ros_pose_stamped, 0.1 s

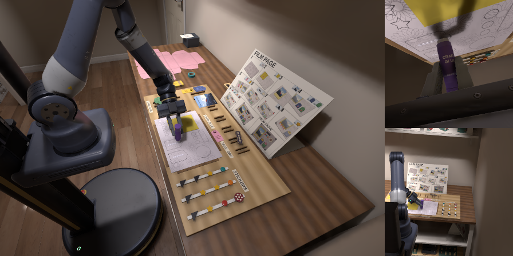R 424 -79 73, 0 -76 -65, 100 1 0, 23. Base. Camera 307 -550 594, 25 65 -72, 94 -35 1
pose: {position: {x: 0.4243, y: -0.0790, z: 0.0733}, orientation: {x: 0.638, y: 0.644, z: -0.298, w: 0.298}}
gripper: {position: 0.0228}
base: {forward: 0.0000, left: 0.0000, turn_left: 0.000}

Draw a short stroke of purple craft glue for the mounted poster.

pose: {position: {x: 0.4345, y: -0.0410, z: 0.0811}, orientation: {x: 0.638, y: 0.644, z: -0.298, w: 0.298}}
gripper: {position: 0.0000}
base: {forward: 0.0002, left: 0.0001, turn_left: 0.000}
